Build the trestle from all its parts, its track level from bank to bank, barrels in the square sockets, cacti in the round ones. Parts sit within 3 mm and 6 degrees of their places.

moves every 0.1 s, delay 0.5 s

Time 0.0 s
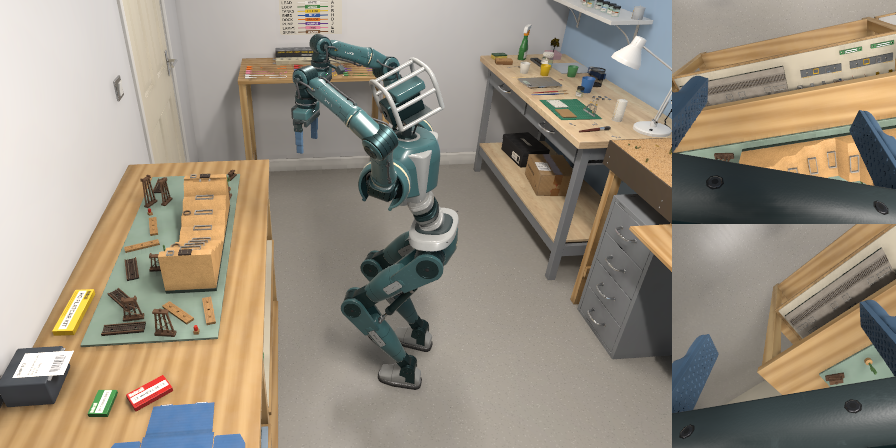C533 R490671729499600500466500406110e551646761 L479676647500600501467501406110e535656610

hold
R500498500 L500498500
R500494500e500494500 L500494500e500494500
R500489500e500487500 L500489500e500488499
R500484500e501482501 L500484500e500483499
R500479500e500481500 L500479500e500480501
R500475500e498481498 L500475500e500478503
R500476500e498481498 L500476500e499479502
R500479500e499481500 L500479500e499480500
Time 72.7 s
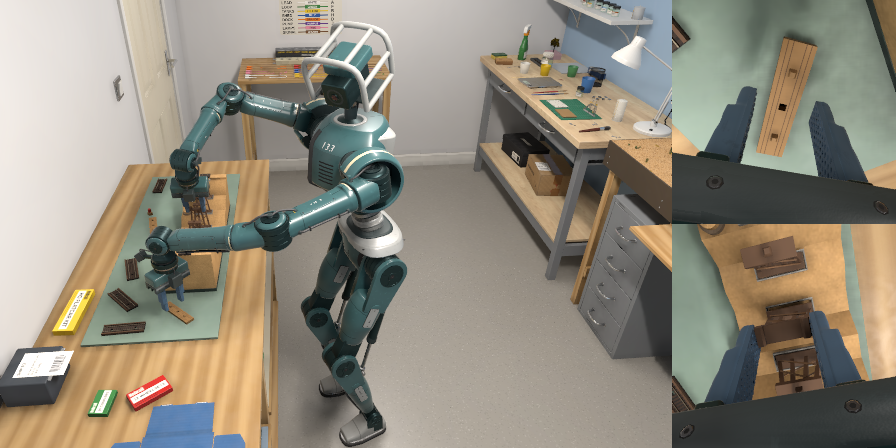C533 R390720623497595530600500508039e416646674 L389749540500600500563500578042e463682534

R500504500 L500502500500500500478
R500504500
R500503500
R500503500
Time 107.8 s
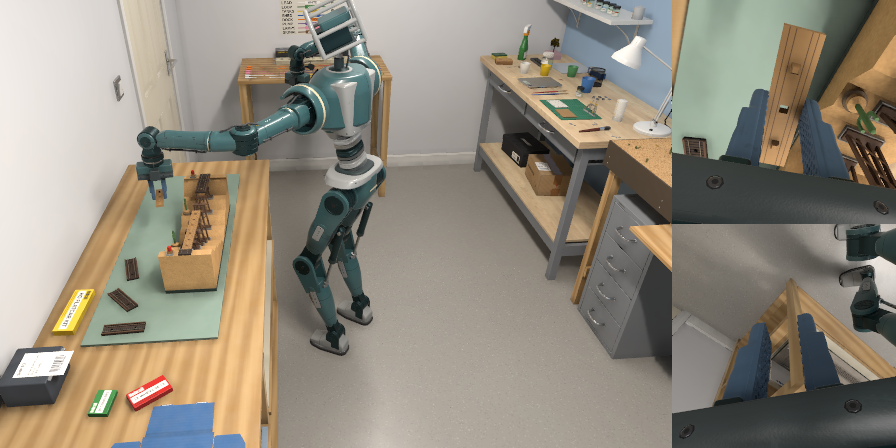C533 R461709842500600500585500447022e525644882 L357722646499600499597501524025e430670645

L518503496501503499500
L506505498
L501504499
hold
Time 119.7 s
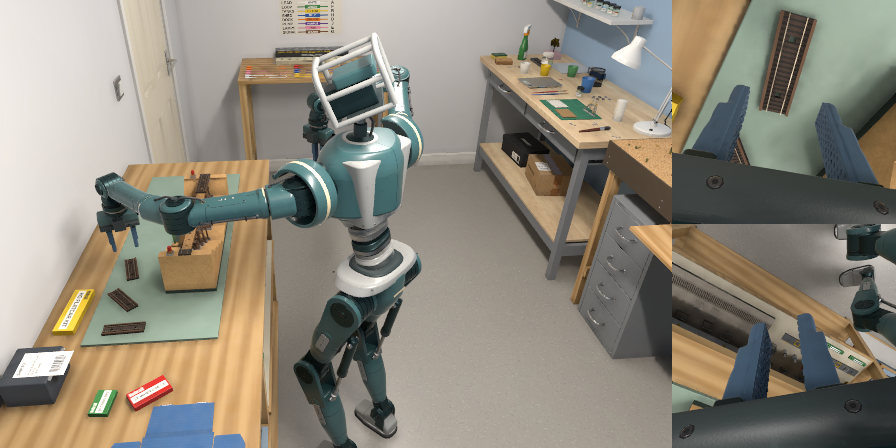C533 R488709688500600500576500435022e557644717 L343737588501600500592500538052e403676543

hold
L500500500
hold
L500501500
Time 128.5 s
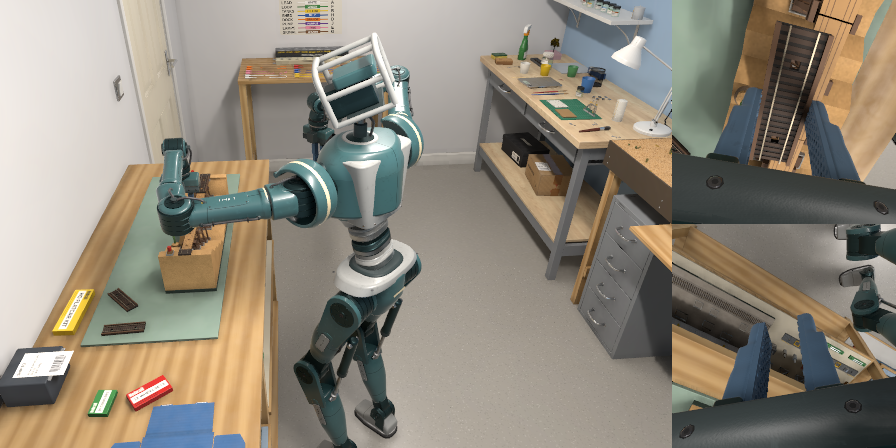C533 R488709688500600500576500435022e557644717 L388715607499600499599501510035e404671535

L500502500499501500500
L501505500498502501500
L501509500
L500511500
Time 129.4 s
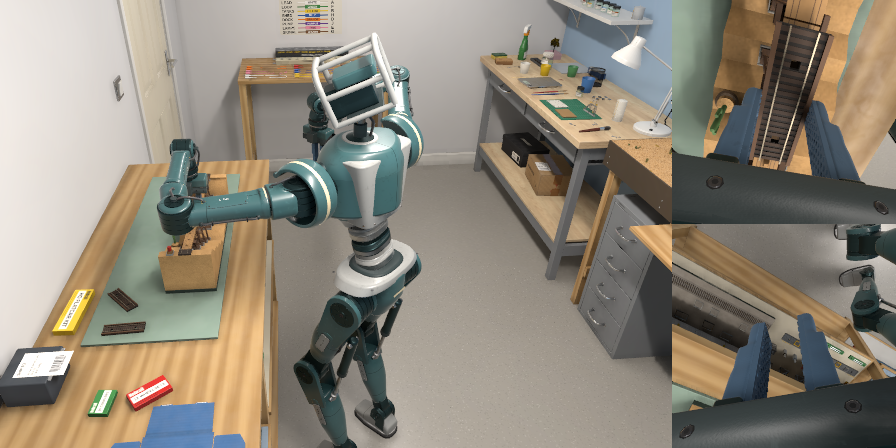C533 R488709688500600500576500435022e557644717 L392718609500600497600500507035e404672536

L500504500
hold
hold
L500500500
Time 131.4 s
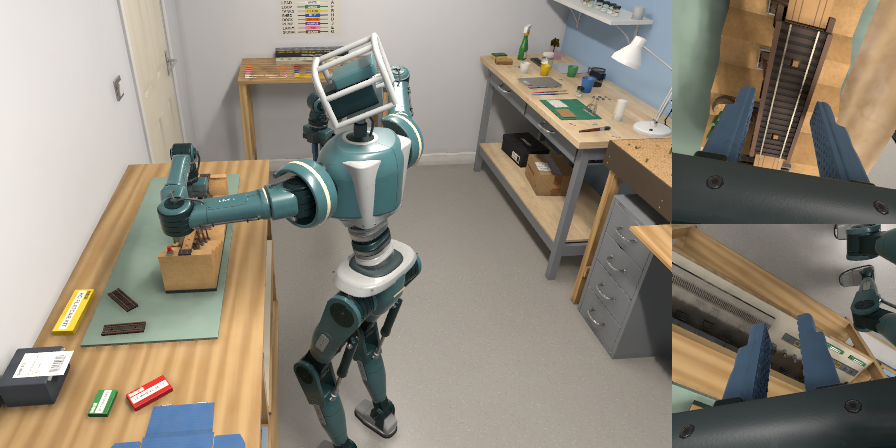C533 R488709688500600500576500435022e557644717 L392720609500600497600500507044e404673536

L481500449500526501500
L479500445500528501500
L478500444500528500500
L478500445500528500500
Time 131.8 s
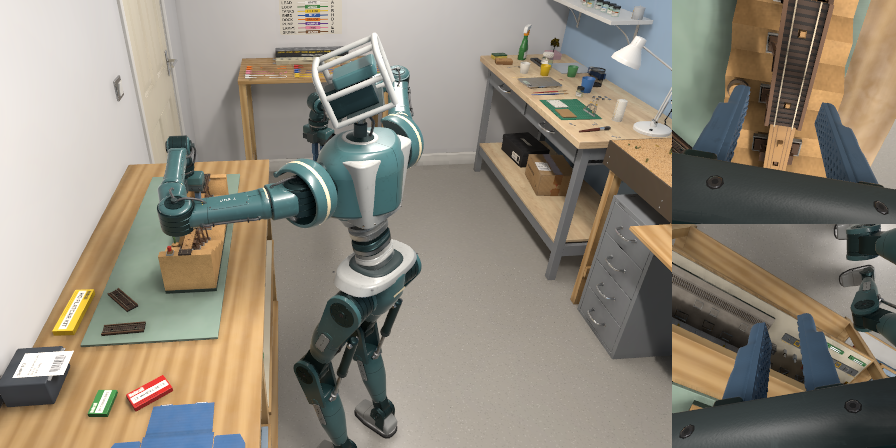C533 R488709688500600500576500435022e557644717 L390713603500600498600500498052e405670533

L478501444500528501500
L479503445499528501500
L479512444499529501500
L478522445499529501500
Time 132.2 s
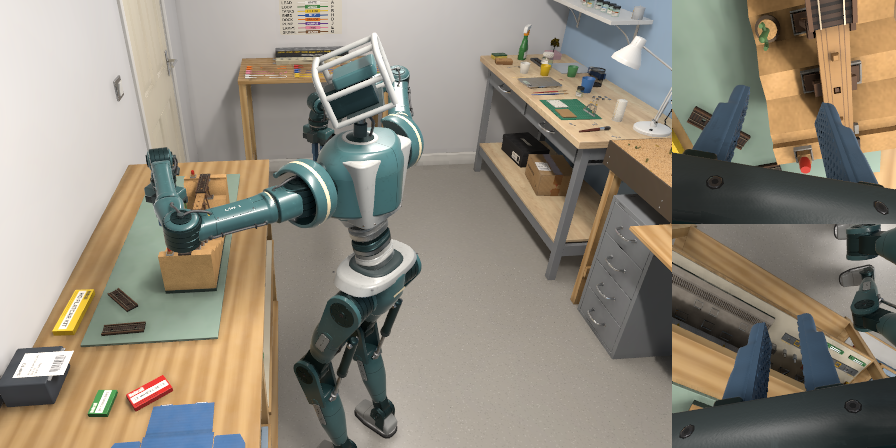C533 R488709688500600500576500435022e557644717 L381713581499600499592500460052e412670516

L478533444499528500500
L479541445499528500500
L481545451499525501500
L484546460500521501500
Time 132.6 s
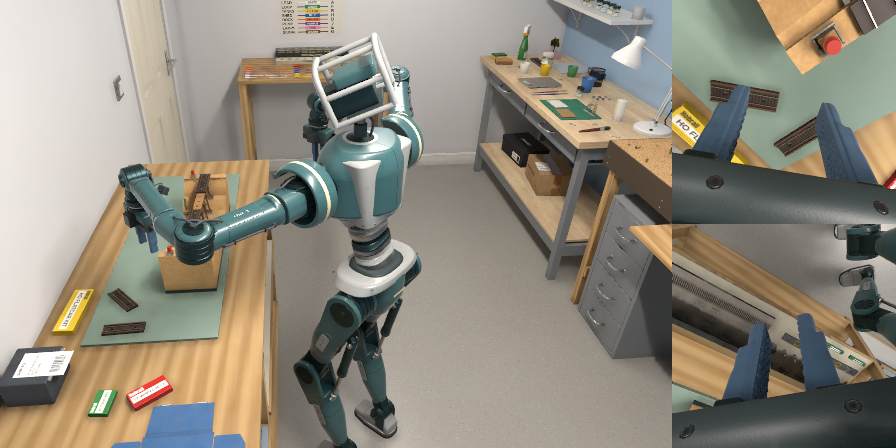C533 R488709688500600500576500435022e557644717 L371714556499600500567500425052e422670503

L489542474500514500500
L494536487499507500500
L498525496499503501500
L499513500
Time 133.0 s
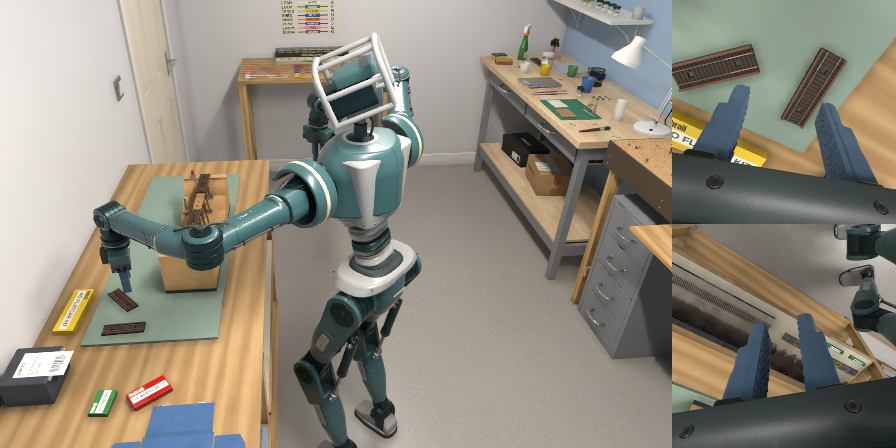C533 R488709688500600500576500435022e557644717 L362729532500600500530500405052e428669497

L500505501
hold
hold
hold
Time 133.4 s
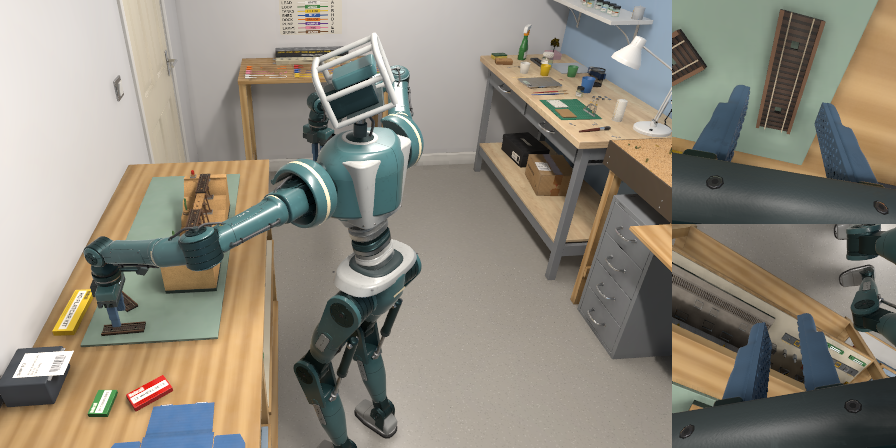C533 R488709688500600500576500435022e557644717 L358746521500600500513500401052e427670498

L501502501500500499500
L502504501
L503509500499500499500
L503513500499500499500
L501514500500500499500
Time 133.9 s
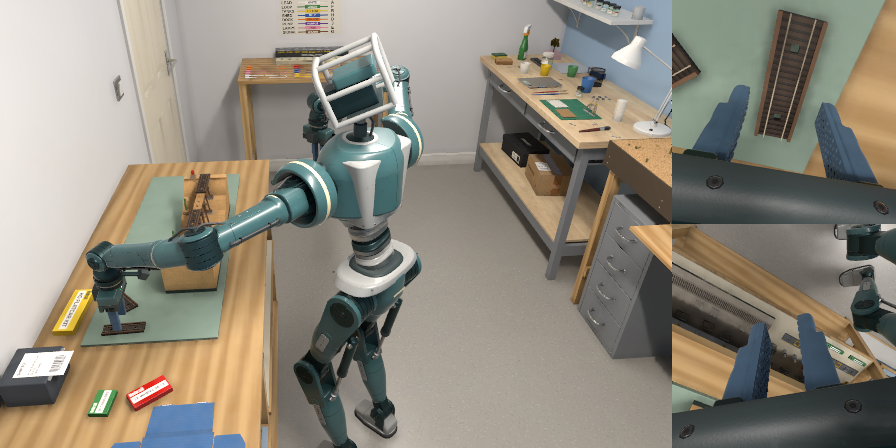C533 R488709688500600500576500435022e557644717 L358749521499600500512500401052e426671499

L500511500
L500506500
hold
hold
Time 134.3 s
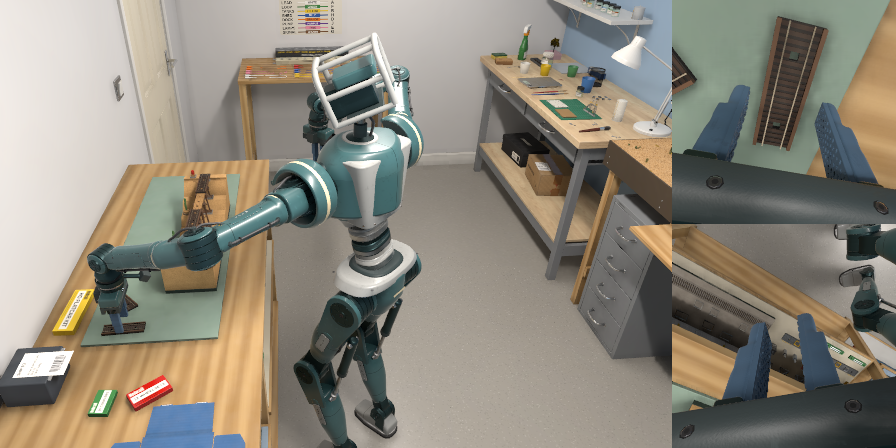C533 R488709688500600500576500435022e557644717 L359752522501600499512499401052e426671499

L500500500500500500476
hold
hold
hold
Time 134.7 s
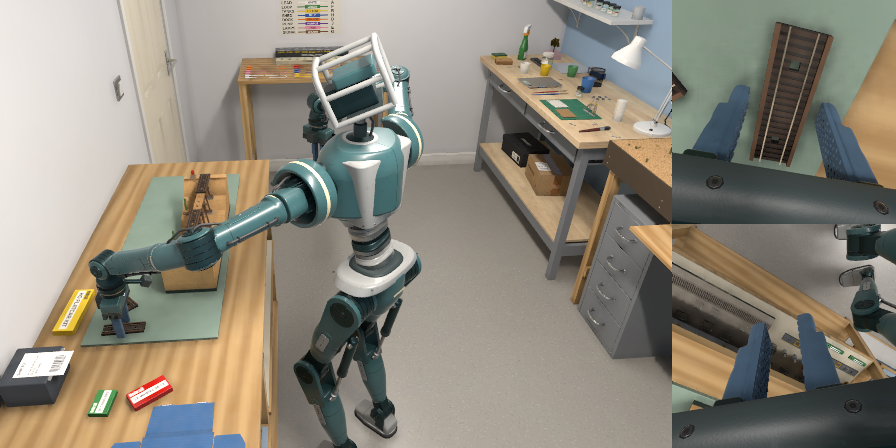C533 R488709688500600500576500435022e557644717 L359755522502600499512499401052e425672500

hold
hold
L500496500500500500492
L500491500
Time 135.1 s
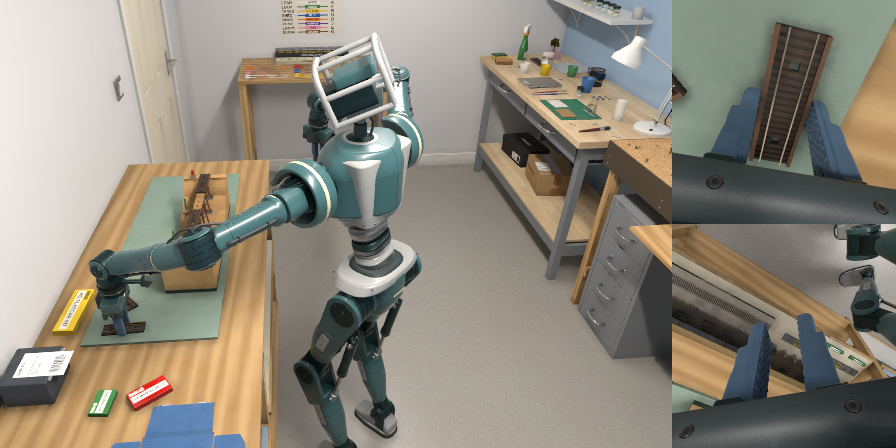C533 R488709688500600500576500435022e557644717 L359755522502600499512499401035e425672500

L500479500
L500467501500499500500
L503457504500497500500
L507452510500493500500
L514450523500483500500
L521451537501473499500e505500496
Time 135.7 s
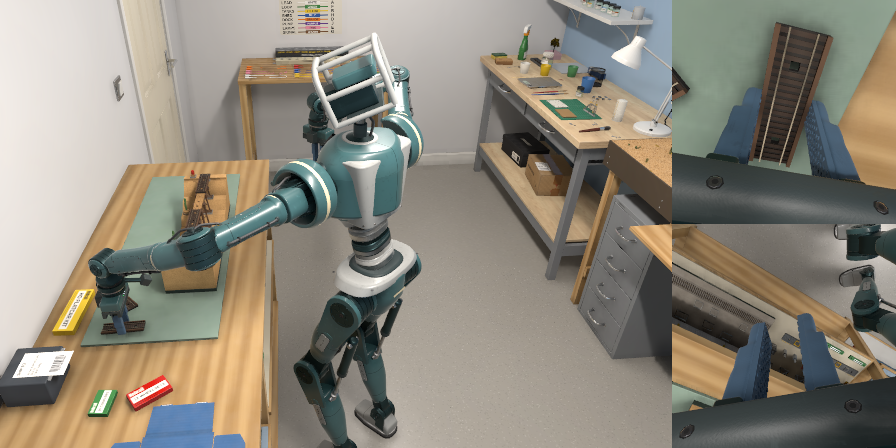C533 R488709688500600500576500435022e557644717 L359754522502600499512499401035e425672500

L528452548501465499500
L531457553501461499500
L532469555501460499500
L533481557501459499500
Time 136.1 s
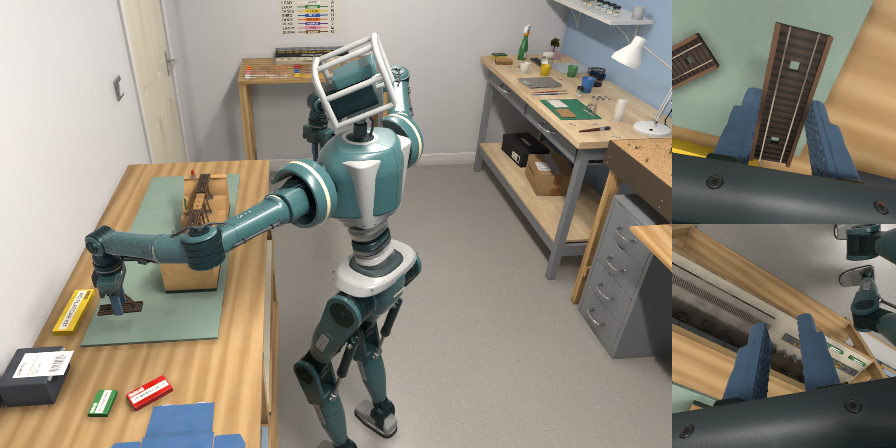C533 R488709688500600500576500435022e557644717 L360736524501600499518499402035e429669496

L533491558501459499500e481501517
Re500499501 L532498556500460499500e479499521
L529501551500464499500e479500524
L524502543500469500500e481501523
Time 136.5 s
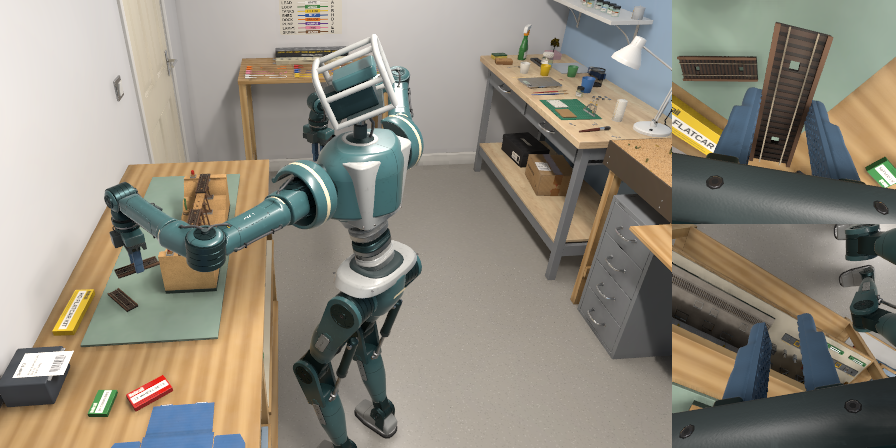C533 R488709688500600500576500435022e557645717 L371715543500600500562500422035e430669496

L517511528501479499500e488502515
L509518515501489499500e495503506
L503517506500495500500e498503502
L501512502e500501500
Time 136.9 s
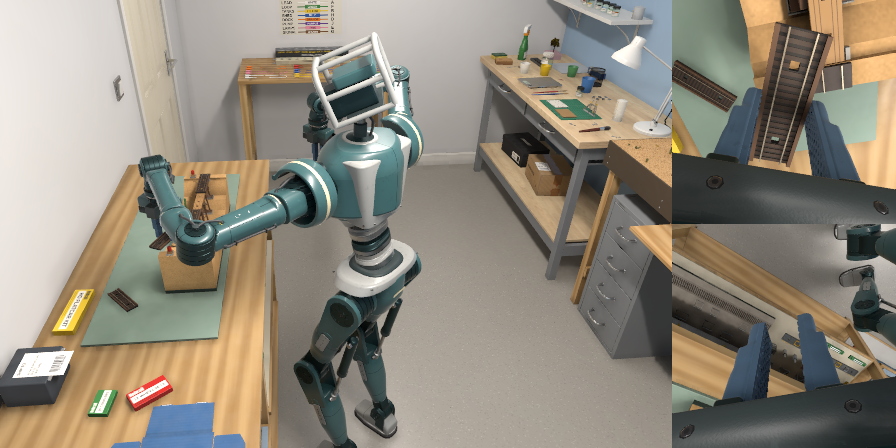C533 R488709688500600500576500435022e557644717 L386709567500600499596500473035e422669503

L500507500
hold
hold
hold
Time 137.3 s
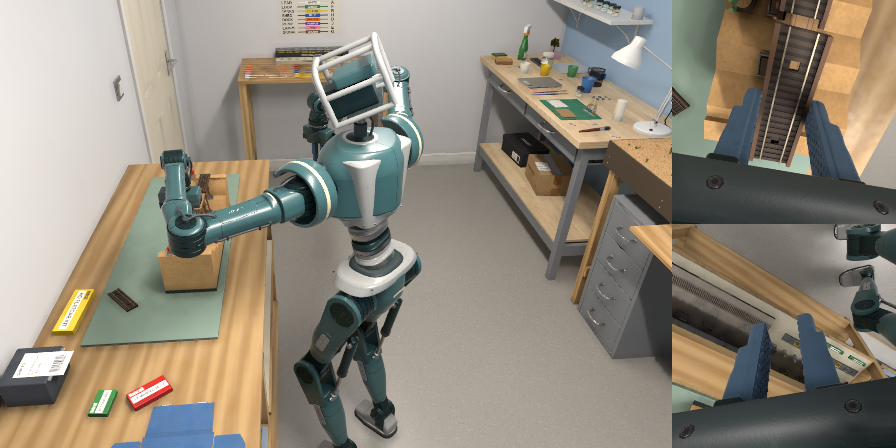C533 R488709688500600500576500435022e557645717 L394713581500600498600500506035e416670510

L501501500
L501504500
L501506500
L500506500
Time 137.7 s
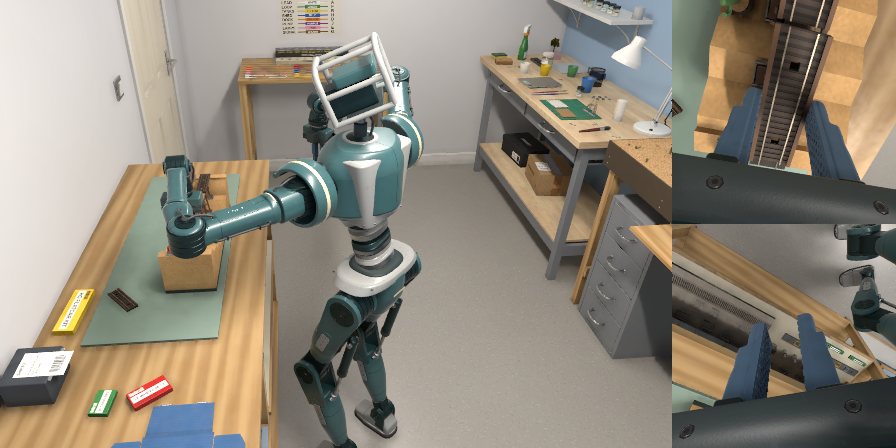C533 R488709688500600500576500435022e557644717 L394717581499600498600501507035e416670510

L500505500
L500504500
L500504500
L500504500
L500504500
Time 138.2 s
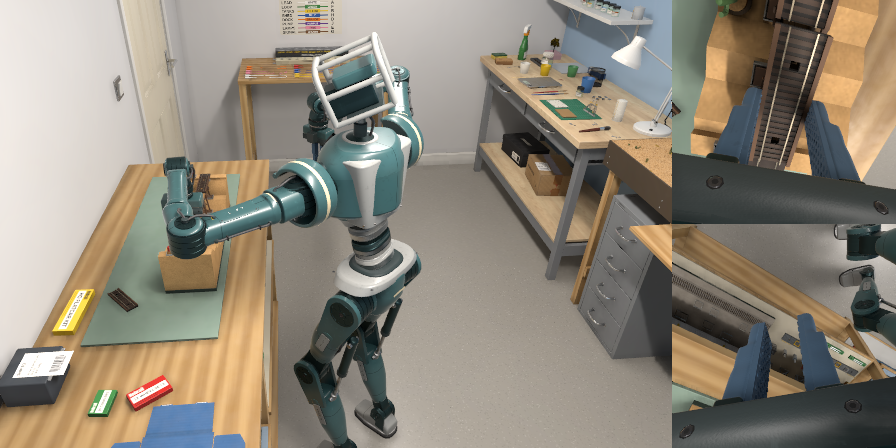C533 R488709688500600500576500435022e557644717 L394718581500600498600501507035e416671510

L500503500
hold
hold
L500500500
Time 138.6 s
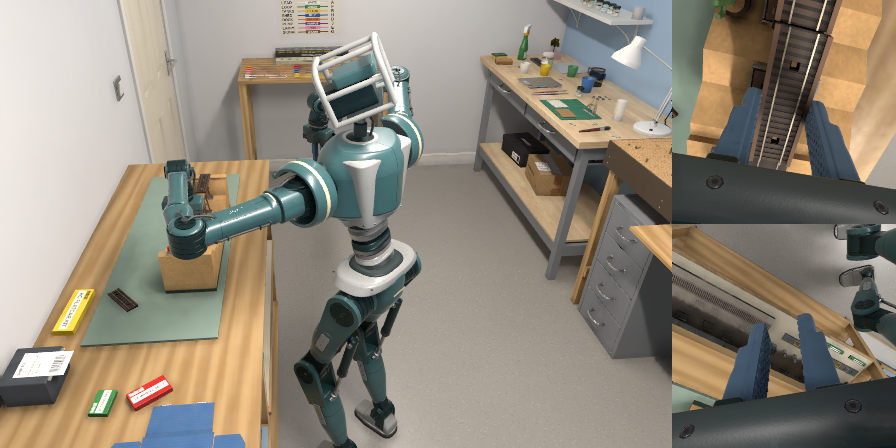C533 R488709688500600500576500435022e557644717 L394720581499600498600501507035e416671510

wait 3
L500500500500500500510
L500500500500500500509
hold
hold
L500499500
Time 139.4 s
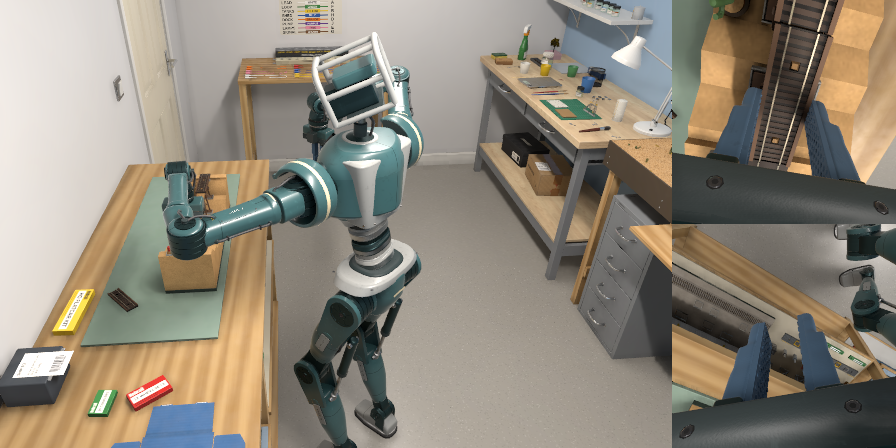C533 R488709688500600500576500435022e557644717 L394721581499600498600501507035e416671510

L500496500
L499490500
L499480500
L497475498500498500508
L490479493500495500500
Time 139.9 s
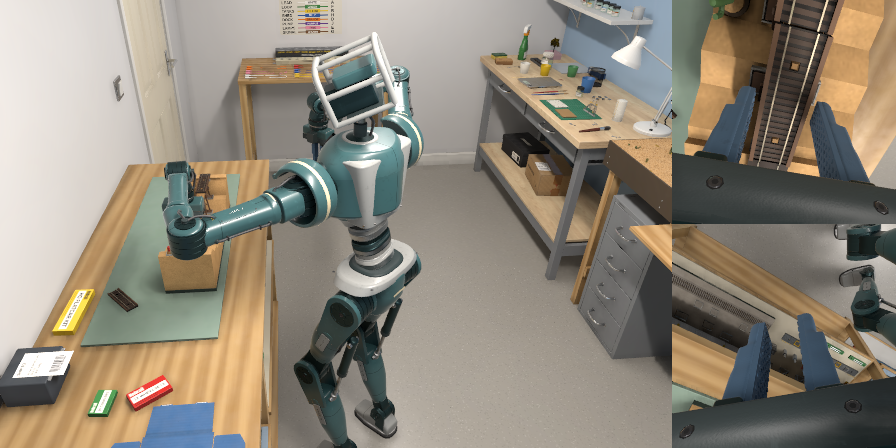C533 R488709688500600500576500435022e557644717 L394721581500600498600501507044e416671510

L479487486500491499500
L465497478501485499500
L456508472501480500500
L451521468500477500500
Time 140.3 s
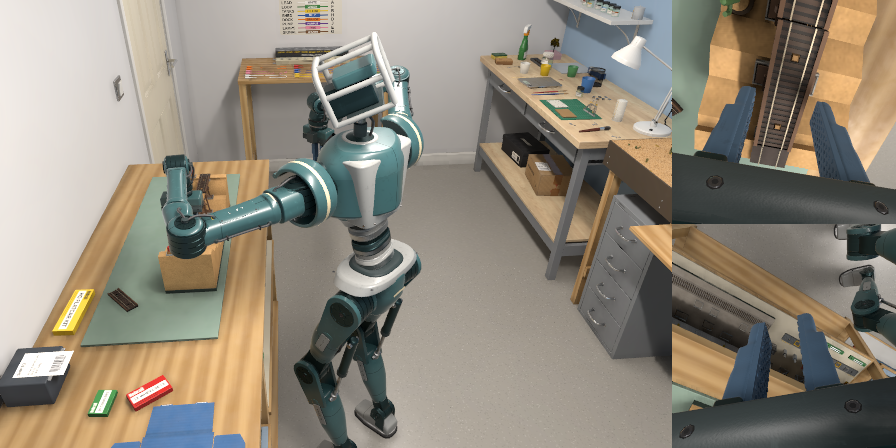C533 R488709688500600500576500435022e557644717 L394715581499600498600501507044e416670510

L449533468500477500500
L448542468501477501500
L451546470501478501500
L457549473500481501500
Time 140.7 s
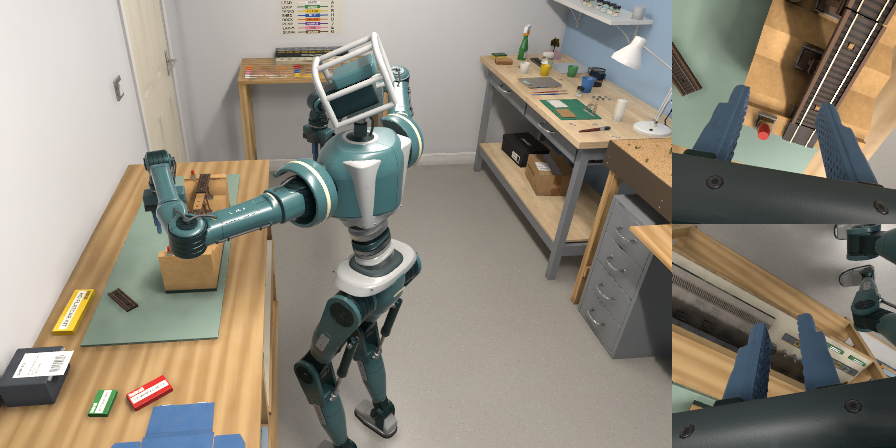C533 R488709688500600500576500435022e557644717 L382711574501600499597500526052e417670509

L467547479500485501500
L481541488500491501500
L491532494500496501500e495505508
L496519499
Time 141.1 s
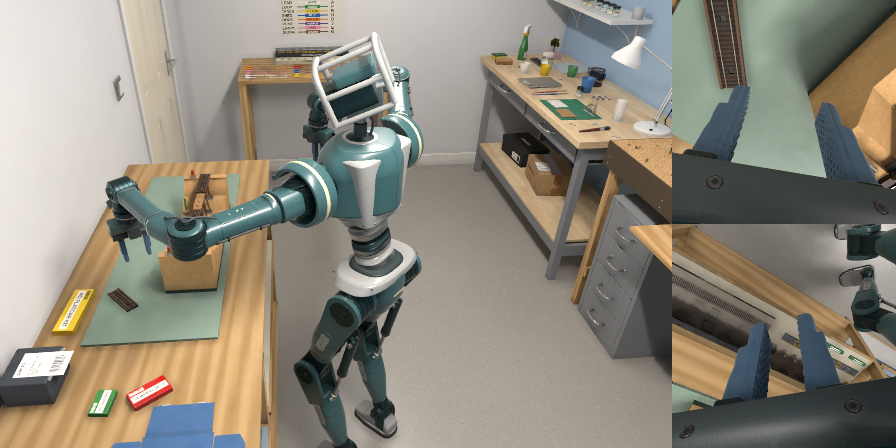C533 R488709688500600500576500435022e557644717 L360726560501600500582499558052e417672510

L499509501
hold
hold
hold
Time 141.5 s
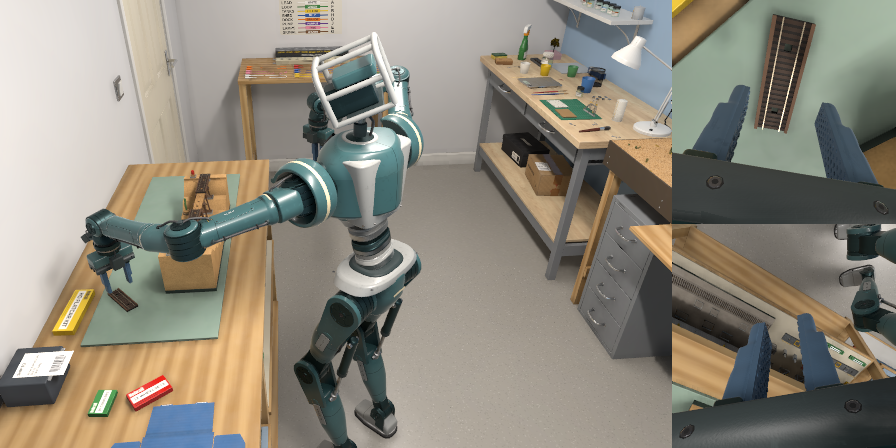C533 R488709688500600500576500435022e557644717 L348745552501600501569499572052e413677516

L500503500499499500500
L501507499498499499500
L502512499498499499500
L501514500498499500500
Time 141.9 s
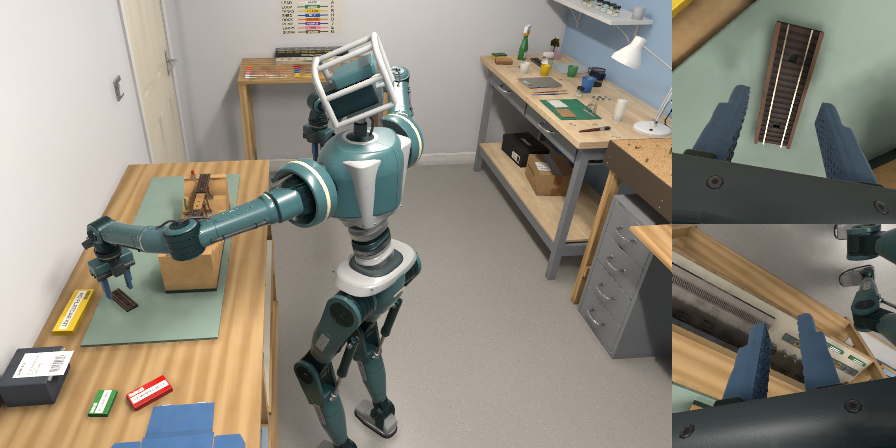C533 R488709688500600500576500435022e557644717 L347749552500600501569499572052e412677517

L500512500
L500509500
hold
hold
L500500500500500500476
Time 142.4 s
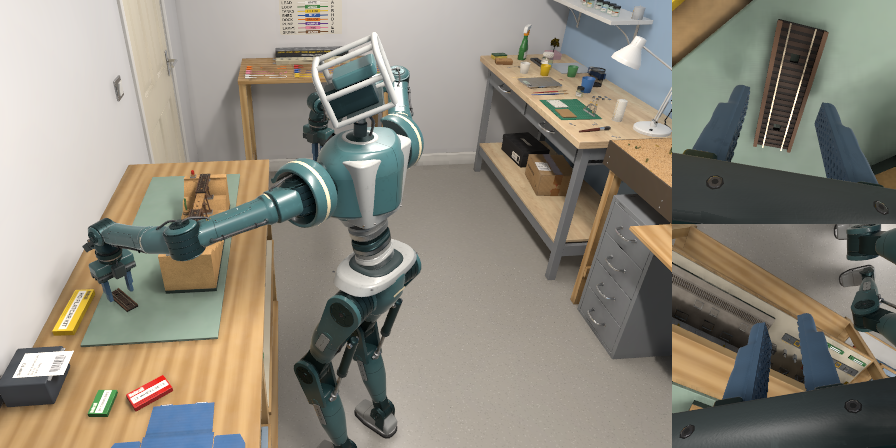C533 R488709688500600500576500435022e557644717 L348751551501600498568500573052e412678518

hold
hold
hold
hold
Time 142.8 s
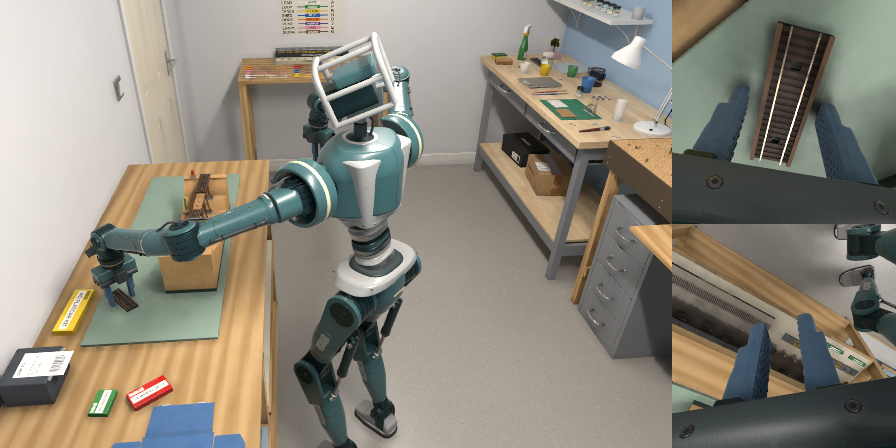C533 R488709688500600500576500435022e557644717 L348755551501600497568501573052e411679519

hold
L500500500500500500492
hold
hold
